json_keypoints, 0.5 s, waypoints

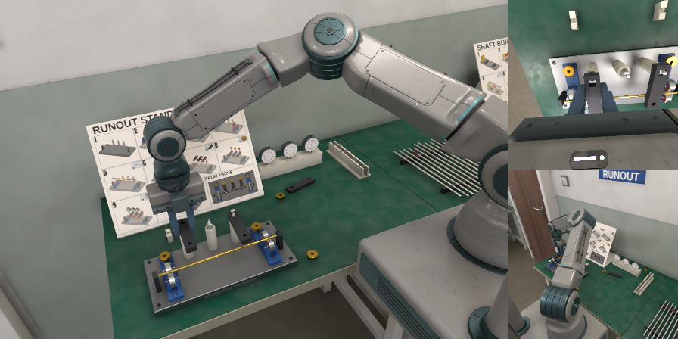R 398 508 121, 1 0 -100, 1 -100 0, 23. Base. Camera -246 560 668, 79 -28 -55, -37 -93 -6
{"arm": {"points": [397.0, 508.3, 240.7, 397.5, 529.4, 120.6, 397.9, 486.3, 120.8]}, "base": [0.0, 0.0, 0.000]}

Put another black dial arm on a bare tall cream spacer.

{"arm": {"points": [396.6, 507.7, 228.1, 397.2, 517.4, 108.0, 397.4, 497.3, 108.1]}}
